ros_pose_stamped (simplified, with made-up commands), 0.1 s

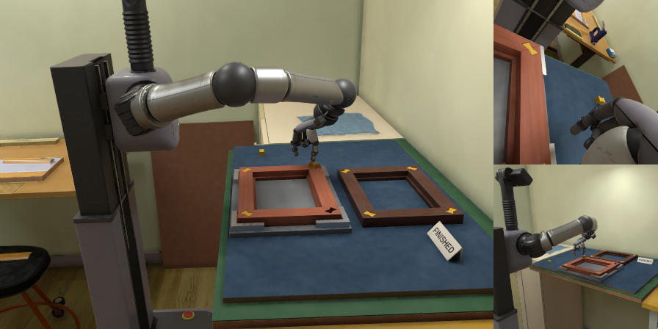R 476 -93 77, -3 -2 -100, -70 71 0, 27, tips 12 12 105, 13 67 106, 5 37 62, -8 34 55. Base. Camera 338 -1190 493, -1 93 -37, 100 0 -4
pose: {position: {x: 0.4763, y: -0.0934, z: 0.0768}, orientation: {x: 0.381, y: -0.925, z: 0.004, w: 0.016}}
gripper: {position: 0.0275}
thumb: {thumb_x: 0.0123, thumb_y: 0.0119, thumb_z: 0.1048}
index: {index_x: 0.0126, index_y: 0.0670, index_z: 0.1057}
middle: {middle_x: 0.0055, middle_y: 0.0369, middle_z: 0.0619}
ring: {ring_x: -0.0082, ring_y: 0.0338, ring_z: 0.0554}
base: {forward: 0.0000, left: 0.0000, turn_left: 0.000}

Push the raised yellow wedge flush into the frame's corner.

pose: {position: {x: 0.4764, y: -0.0938, z: 0.0730}, orientation: {x: 0.381, y: -0.924, z: 0.004, w: 0.016}}
gripper: {position: 0.0280}
thumb: {thumb_x: 0.0124, thumb_y: 0.0115, thumb_z: 0.1047}
index: {index_x: 0.0127, index_y: 0.0671, index_z: 0.1057}
middle: {middle_x: 0.0055, middle_y: 0.0369, middle_z: 0.0620}
ring: {ring_x: -0.0082, ring_y: 0.0335, ring_z: 0.0548}
base: {forward: 0.0000, left: 0.0001, turn_left: 0.000}
